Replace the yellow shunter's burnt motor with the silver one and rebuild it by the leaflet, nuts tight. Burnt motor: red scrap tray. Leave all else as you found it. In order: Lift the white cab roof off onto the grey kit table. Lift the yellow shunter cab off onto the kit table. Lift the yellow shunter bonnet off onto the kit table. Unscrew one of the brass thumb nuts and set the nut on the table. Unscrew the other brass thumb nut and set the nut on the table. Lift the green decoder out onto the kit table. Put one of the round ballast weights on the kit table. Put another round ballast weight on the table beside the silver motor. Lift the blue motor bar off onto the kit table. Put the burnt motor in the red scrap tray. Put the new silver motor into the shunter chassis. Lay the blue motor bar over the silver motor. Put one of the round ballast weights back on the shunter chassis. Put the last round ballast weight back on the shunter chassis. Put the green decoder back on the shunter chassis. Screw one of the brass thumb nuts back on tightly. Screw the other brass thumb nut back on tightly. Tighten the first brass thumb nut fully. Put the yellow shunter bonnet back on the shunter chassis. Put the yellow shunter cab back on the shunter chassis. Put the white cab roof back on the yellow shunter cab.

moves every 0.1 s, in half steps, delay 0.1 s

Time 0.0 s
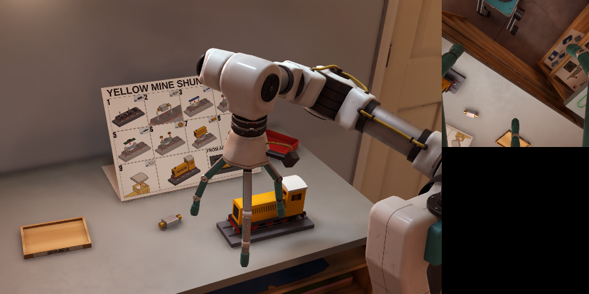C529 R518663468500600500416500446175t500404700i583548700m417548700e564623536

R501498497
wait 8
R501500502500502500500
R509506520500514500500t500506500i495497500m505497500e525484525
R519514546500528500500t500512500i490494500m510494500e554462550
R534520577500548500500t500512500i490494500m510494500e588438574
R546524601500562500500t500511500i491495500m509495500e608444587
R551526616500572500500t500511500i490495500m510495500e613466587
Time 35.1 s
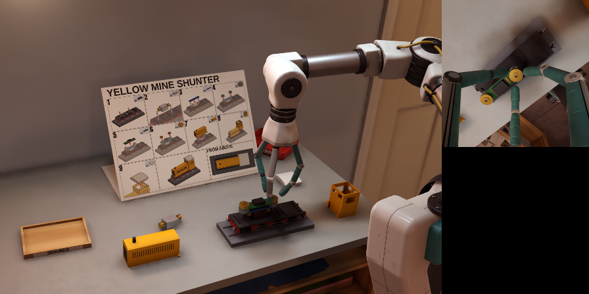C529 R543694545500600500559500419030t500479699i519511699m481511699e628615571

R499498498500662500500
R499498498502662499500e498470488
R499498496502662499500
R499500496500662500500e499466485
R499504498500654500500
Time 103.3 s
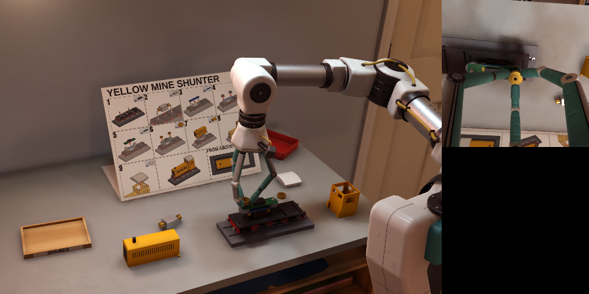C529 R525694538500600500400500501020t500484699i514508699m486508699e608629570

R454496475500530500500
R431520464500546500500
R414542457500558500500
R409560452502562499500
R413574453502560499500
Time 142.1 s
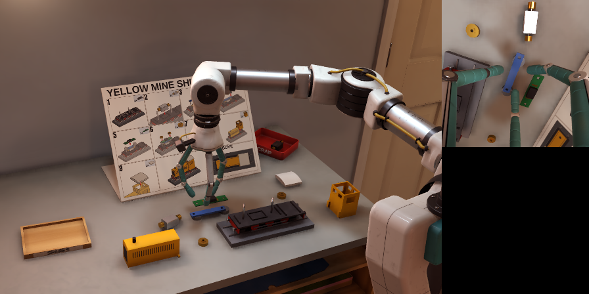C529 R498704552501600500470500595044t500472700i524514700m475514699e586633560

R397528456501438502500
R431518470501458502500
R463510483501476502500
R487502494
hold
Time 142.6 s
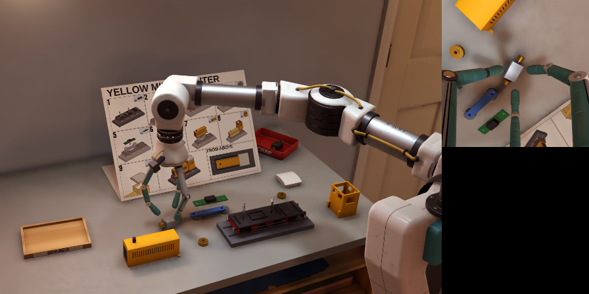C529 R480710544501600500436501577044t500472700i524514700m475514699e569638545

hold
hold
R502520499
R504538499500502500500
R504542499
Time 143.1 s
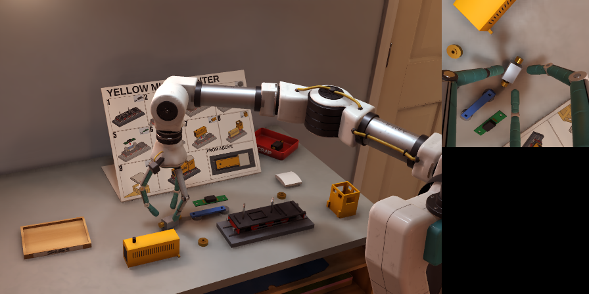C529 R479711544500600500435500576044t500472700i524514700m475514699e569638545

hold
hold
hold
hold
Rt500505500i496497500m504498500
Rm508496500
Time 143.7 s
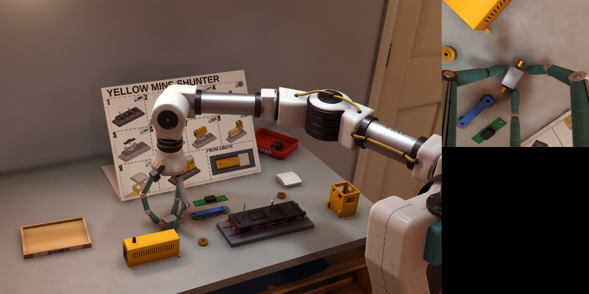C529 R480716544500600500435500576044t500472700i524514700m475514699e569641546

Rt500505500i496497500m504498500
Rt500505500i495497500m504498500
Rt500503499i497498499
Rt500505498i493496498m507496498
Rt500505498i495496498
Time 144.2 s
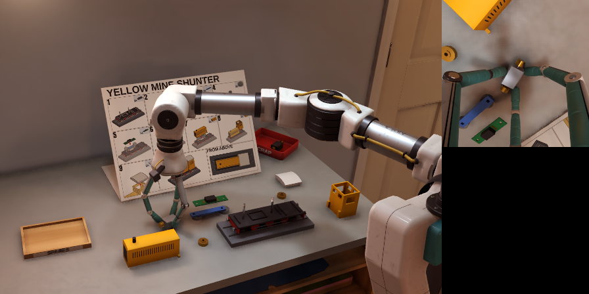C529 R480716544500600500435500576032t500477700i519511700m481511699e569641546

Rt500507499i495496499m507495498
Rt500506499i500498500m503495499
Rt500505499
Rm502494499
hold
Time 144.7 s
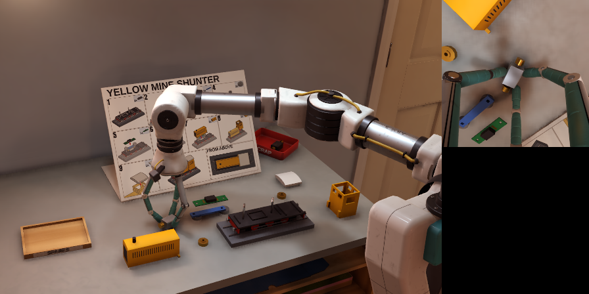C529 R480716544500600500435500576028t500478699i516510699m484512699e569641546

R501494497
R514480498500502500500
R530462496500504500500
R559442495500510500500
R587432495500514500500
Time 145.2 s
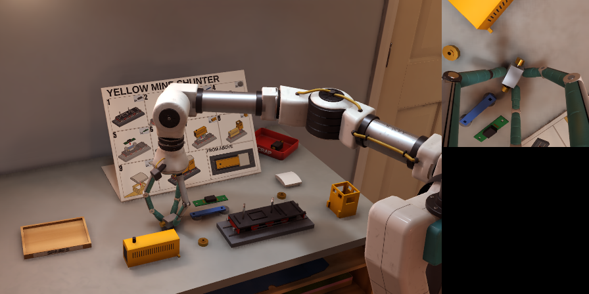C529 R481714544500600500436500577028t500477700i516510699m483511699e571640547

R608428494500516500500
R618430495499518498500t500506498i500497499m503493498
R622432494499518498500t500507498m504493498
R624434493499520498500
R624436493499520498500i500497500
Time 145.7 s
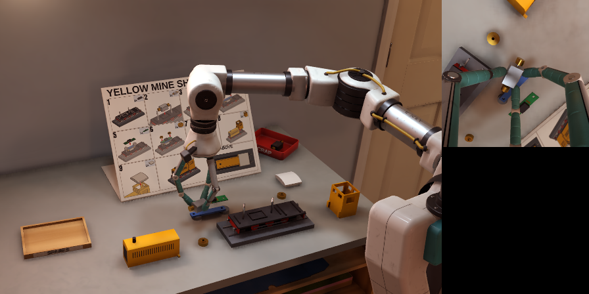C529 R501701544499600500444499583028t500477699i516510699m483510699e589631561

R624438493499520498500e606462541
R621446492499518498500
R615460492499518498500
R594488492499514496500
R566512495497510497500
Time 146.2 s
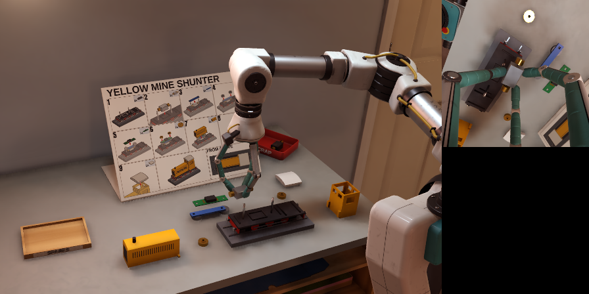C529 R525690543499600501455499589028t500477699i516510699m483510699e610624569

R537520496
R516516497499504498500
hold
hold
hold
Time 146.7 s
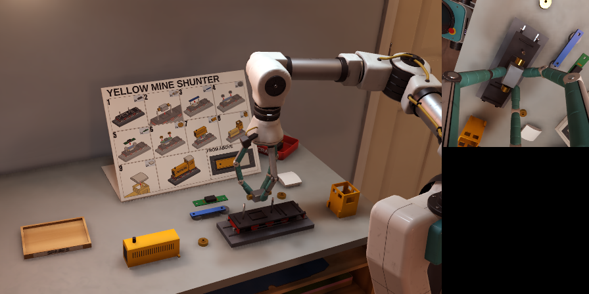C529 R534692543500600500460500592028t500477699i516510699m483510699e617625572

hold
R499524498500504500500
R499548498500508500500
R501562497
R499556498
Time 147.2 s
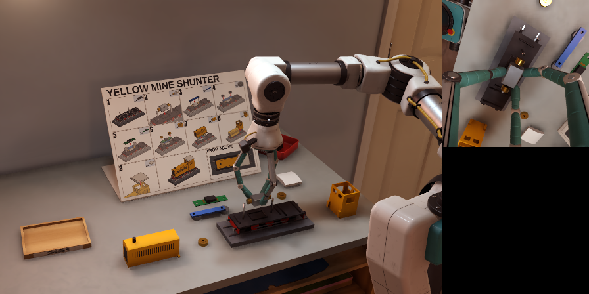C529 R534697543500600500462500593028t500477699i516510699m483510699e617627572

R501540497
R501526496
R499516498
R499508498
hold
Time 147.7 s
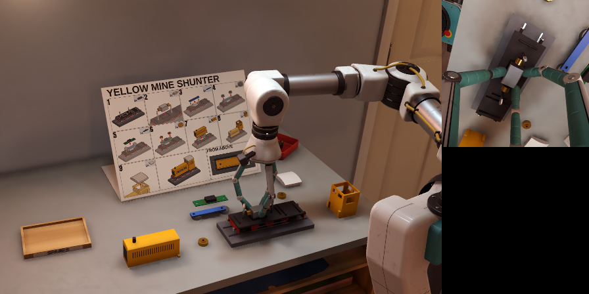C529 R534704543500600500463500593028t500477699i516510699m483510699e617631573

hold
hold
Rt500505499m503495499
Rt500502500i500499500m501498500
Rt500499500i501500500m499500500
R499494496t500499500i501501500m499501500
